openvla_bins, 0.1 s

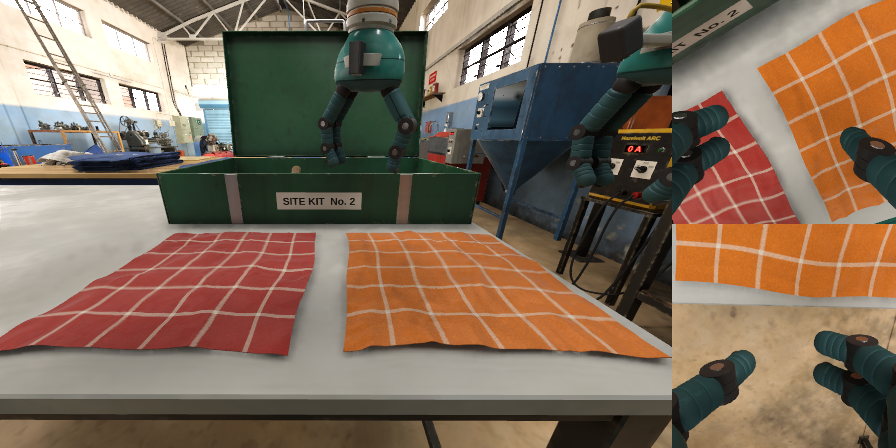R 300 -45 248, 0 90 44, -10 -44 89, 37, tips 0 -27 145, 12 27 146, -12 27 147. L 40 -97 353, -1 90 43, 86 23 -45, 72, tips 0 46 146, 12 -43 147, -12 -44 147. Base. Head 0 20. Camera 171, 0 -94 -34

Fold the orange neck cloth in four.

126 131 125 128 128 128 74 128 130 128 128 129 129 128 128 128 128 133 120 126 140 134 135 128 126 128 128 130 128 128 129 128 128 128 128 128 128
